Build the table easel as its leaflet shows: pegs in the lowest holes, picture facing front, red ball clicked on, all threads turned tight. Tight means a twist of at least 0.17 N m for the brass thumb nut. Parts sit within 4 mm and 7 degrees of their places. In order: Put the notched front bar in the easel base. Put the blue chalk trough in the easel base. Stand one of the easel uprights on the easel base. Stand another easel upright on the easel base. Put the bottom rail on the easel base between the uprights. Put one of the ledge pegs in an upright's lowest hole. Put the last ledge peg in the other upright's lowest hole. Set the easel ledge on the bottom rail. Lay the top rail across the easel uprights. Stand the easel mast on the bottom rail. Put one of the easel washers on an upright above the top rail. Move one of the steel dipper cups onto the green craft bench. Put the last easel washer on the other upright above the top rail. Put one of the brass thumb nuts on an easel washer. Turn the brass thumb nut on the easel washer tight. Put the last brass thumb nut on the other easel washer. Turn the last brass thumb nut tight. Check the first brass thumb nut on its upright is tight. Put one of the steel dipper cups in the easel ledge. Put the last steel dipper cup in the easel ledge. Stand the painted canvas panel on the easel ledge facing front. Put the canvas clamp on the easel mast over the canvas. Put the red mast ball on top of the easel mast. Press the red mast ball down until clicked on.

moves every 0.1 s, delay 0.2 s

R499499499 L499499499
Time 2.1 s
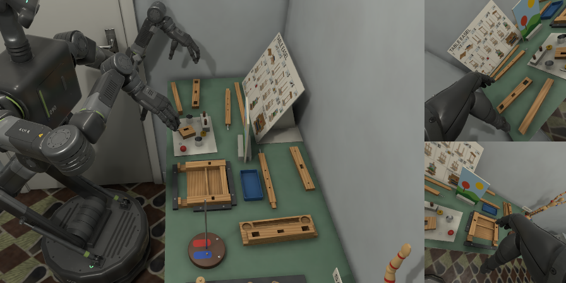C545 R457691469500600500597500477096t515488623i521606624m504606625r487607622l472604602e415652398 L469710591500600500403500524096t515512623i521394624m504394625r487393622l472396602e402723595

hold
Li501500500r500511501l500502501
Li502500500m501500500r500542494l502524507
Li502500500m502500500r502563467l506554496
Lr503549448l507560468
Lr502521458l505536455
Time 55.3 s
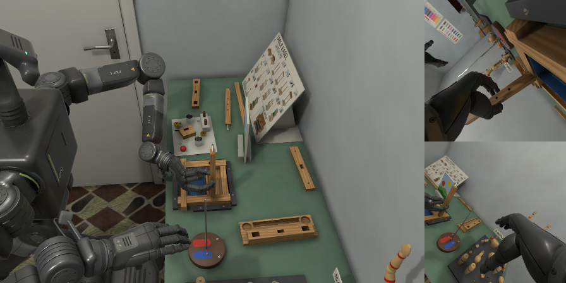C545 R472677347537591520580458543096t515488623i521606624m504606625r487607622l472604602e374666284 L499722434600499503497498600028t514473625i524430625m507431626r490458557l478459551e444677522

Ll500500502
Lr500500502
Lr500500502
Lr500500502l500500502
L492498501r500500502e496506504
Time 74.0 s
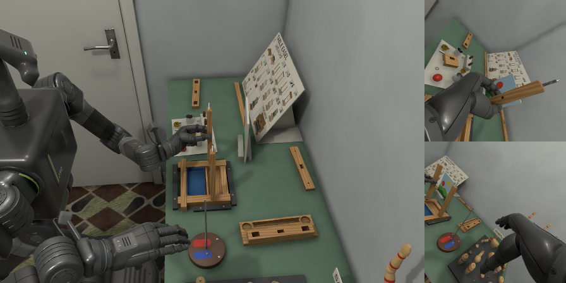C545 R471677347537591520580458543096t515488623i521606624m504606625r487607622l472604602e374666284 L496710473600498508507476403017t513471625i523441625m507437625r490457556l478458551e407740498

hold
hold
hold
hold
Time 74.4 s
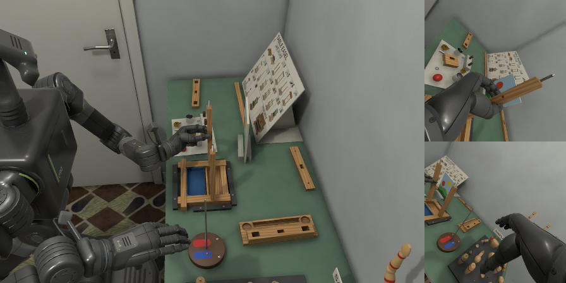C545 R471677347537591520580458543096t515488623i521606624m504606625r487607622l472604602e374666284 L496710473600498508507476403017t515471625i523440625m507438625r490457556l478458551e407740498

L501500501503500500500e497501499
L501501501507500500500e494502499
L500501501509501500500t502477493m499507497e493503500
L500501502509501500500
L500500502506500500500e496502500
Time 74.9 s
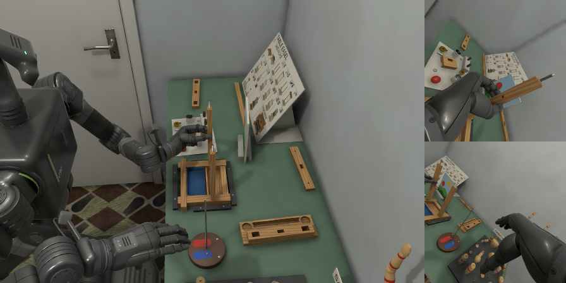C545 R471677347537591520580458543096t515488623i521606624m504606625r487607622l472604602e374666284 L496711473600498507507482402017t515471625i523440625m507438625r490457556l478458551e406740498

hold
hold
hold
hold
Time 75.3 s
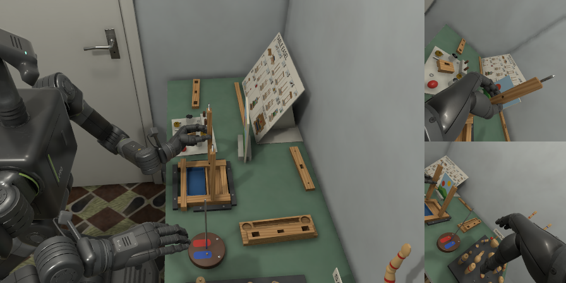C545 R471677347537591520580458543096t515488623i521606624m504606625r487607622l472604602e374666284 L496711473600498507507489401017t514471625i523440625m506438625r490457556l478458551e404741498

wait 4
L501503500e497502497
L501506500e493504494
L500507501499500501500e491505492
L500506502e491505493
L500507501e492504496
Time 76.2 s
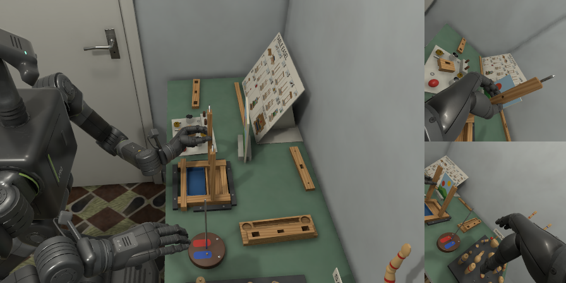C545 R471677347537591520580458543096t515488623i521606624m504606625r487607622l472604602e374666284 L496712473600498507507488401017t514471625i523440625m506438625r490457556l478458551e403742497

L500509501
L500510501
L501510501
hold
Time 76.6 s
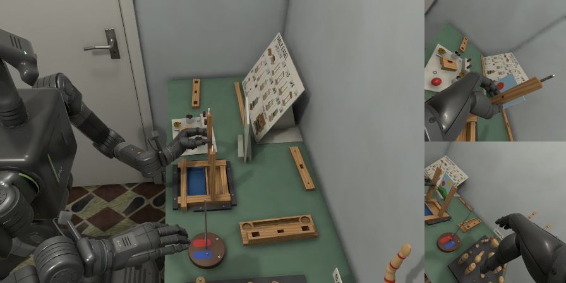C545 R471677347537591520580458543096t515488623i521606624m504606625r487607622l472604602e374666284 L496715473600498507507488401017t514471625i523440625m506438625r490457556l478458551e400743495

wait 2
L500501501t501489497i499506498m500504499
Lt499500500i500501500m500501500
Lt500501500i500499500m500499500
Lt500501500i500498500m500498500
L501500501t500501500i500498500m500498500
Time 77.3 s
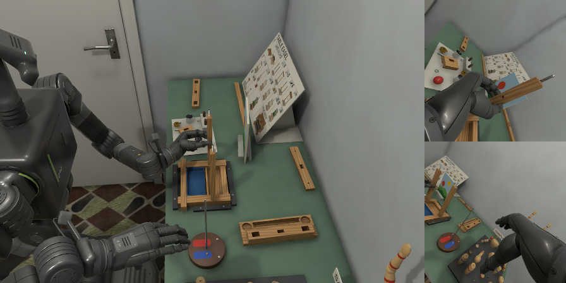C545 R471677347537591520580458543096t515488623i521606624m504606625r487607622l472604602e374666284 L496717473600498507507488401019t514473625i523439625m506437625r490457556l478458551e399743495

Lt500502500i500497500m500497500
Lt500507499i500491500m500492500r500500503l500501503
Lt501509499i500488500m500489500r500501504
Lm500493500r501503504l501502506
Lt500503500i501495500m500497500r500501505l501501503
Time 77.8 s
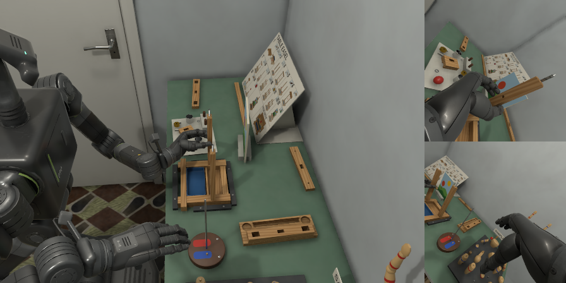C545 R471677347537591520580458543096t515488623i521606624m504606625r487607622l472604602e374666284 L496718473600498507507488401031t514477625i523432625m506430625r490458558l478459552e399743495

Lr500501505l500500503
Lr500500504l500500502
hold
Lr500500502l501500501
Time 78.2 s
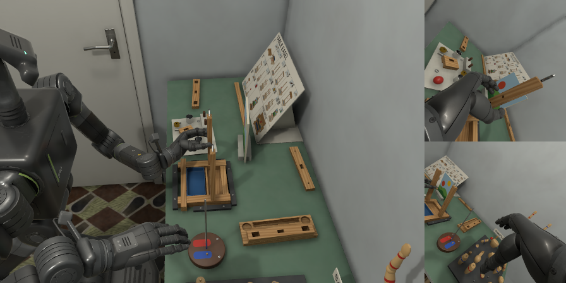C545 R471677347537591520580458543096t515488623i521606624m504606625r487607622l472604602e374666284 L496718473600498507507488401042t515482624i524425625m506425625r490460564l478460557e399743495

L495499501r500500501l501500501
L484497500
L473496501500501500500
L468495502501501501500l500501501e480502511
L473493508504503503500t500501500i500499500m500498500
